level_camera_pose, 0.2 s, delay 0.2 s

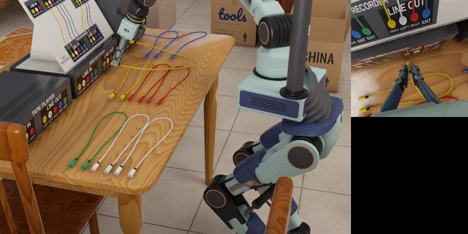R -229 754 1872, -41 91 12, 28 0 96, 11. Base. Camera 1571, -1 47 88, 100 1 0
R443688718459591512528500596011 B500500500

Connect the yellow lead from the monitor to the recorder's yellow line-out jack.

R441689719459590513529500596006
